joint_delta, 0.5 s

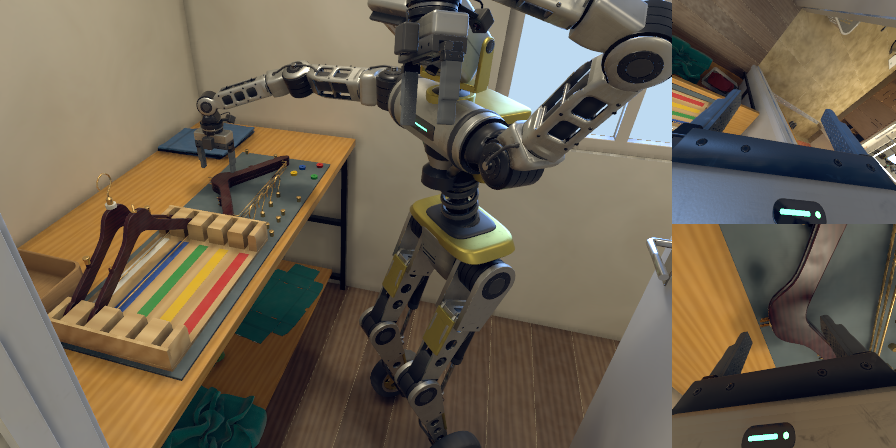R joints 85 58 -111 37 109 -72 -74, 466 -595 464, 0 0 -100, -77 64 0, 94. L joints 4 142 39 100 129 -110 22, 301 305 930, 19 35 -92, 12 92 37, 110. Torso joints 441. Base. Camera 648 823 1166, -32 -77 -56, -92 39 0

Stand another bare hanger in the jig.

R423449529409530525452460 B500500500
